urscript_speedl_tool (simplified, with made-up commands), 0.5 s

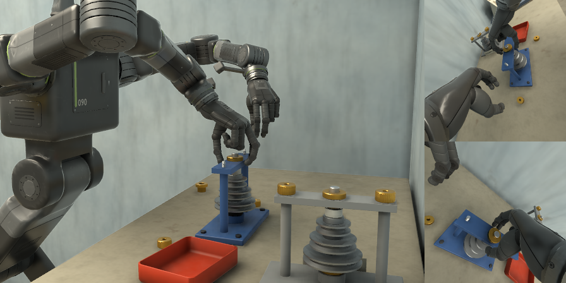R 49 205 1059, 3 100 -1, 94 -3 -35, 52, tips 15 14 124, 23 80 126, 6 81 125, -10 40 66, -21 39 59. L 118 165 1237, 0 100 0, -16 0 99, 42, tips 15 -18 124, 24 -75 125, 6 -76 125, -10 -40 66, -21 -39 60. Base. Camera 1168, 0 15 99, 100 1 0

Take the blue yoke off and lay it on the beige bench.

right: speedl(in_tool([0.002, 0.000, 0.003, 0.00, 0.00, 0.00]), a=5)
right: rq_move(168)
right: set_thumb([0.000, 0.025, 0.000])
right: set_index([0.000, -0.022, 0.000])
right: set_middle([0.000, -0.022, 0.000])
right: set_ring([0.000, 0.000, 0.000])
right: set_little([0.000, 0.000, 0.000])
left: speedl(in_tool([0.000, 0.000, 0.000, 0.00, 0.00, 0.00]), a=5)
left: rq_move(144)
left: set_thumb([0.000, 0.000, 0.000])
left: set_index([0.000, 0.000, 0.000])
left: set_middle([0.000, 0.000, 0.000])
left: set_ring([0.000, 0.000, 0.000])
left: set_little([0.000, 0.000, 0.000])
set_base([0.000, 0.000, 0.000])
